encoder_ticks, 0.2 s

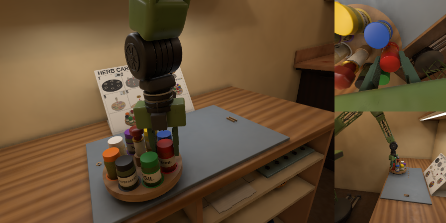R joints -9 51 103 0 25 39, 861 124 100, 1 0 -100, -50 -87 0, 43. Torso joints 816. Base. Camera 512 258 372, 84 -37 -39, -44 -89 -11
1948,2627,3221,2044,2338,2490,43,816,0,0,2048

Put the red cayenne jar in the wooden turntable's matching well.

1948,2631,3221,2044,2335,2490,38,816,0,0,2048
